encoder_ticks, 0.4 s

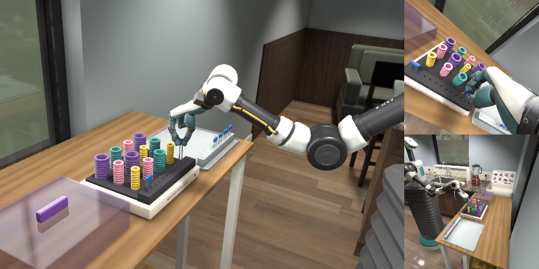R joints 42 6 76 -6 -82 16, 632 -308 149, 0 0 -100, 95 -33 0, 3, tips 15 37 124, 25 55 125, 7 56 125, -10 42 56, -22 41 51. Torso joints 459. Base. Camera 492 659 601, 8 -91 -40, -99 -12 7
2521,2114,2908,1983,1118,2226,3,15,37,124,25,55,125,7,56,125,-10,42,56,-22,41,51,459,0,0,2048

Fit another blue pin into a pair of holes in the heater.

2588,1990,2788,1858,1165,2271,0,17,51,120,22,47,123,5,50,123,-10,42,56,-21,41,51,459,0,0,2048
